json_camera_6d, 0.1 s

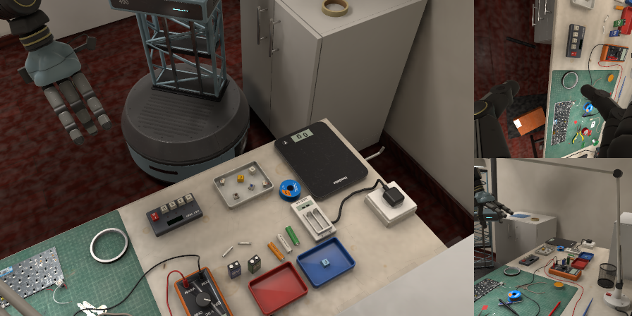R -339 -90 944, 31 78 54, 45 38 -81, 103, tips 0 -69 176, 30 125 157, 0 58 178, -30 125 157. Camera 1657, -3 -62 -78
{"arm": {"position": [-0.339, -0.090, 0.944], "rotation": [0.835, -0.498, 0.232, 0.451, 0.381, -0.807], "gripper": 0.103, "thumb": [0.000, -0.069, 0.176], "index": [0.030, 0.125, 0.157], "middle": [0.000, 0.058, 0.178], "ring": [-0.030, 0.125, 0.157]}}

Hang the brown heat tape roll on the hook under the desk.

{"arm": {"position": [-0.332, -0.073, 0.940], "rotation": [0.923, -0.379, 0.061, 0.212, 0.371, -0.904], "gripper": 0.085, "thumb": [0.000, -0.059, 0.176], "index": [0.030, 0.125, 0.157], "middle": [0.000, 0.047, 0.177], "ring": [-0.030, 0.125, 0.157]}}
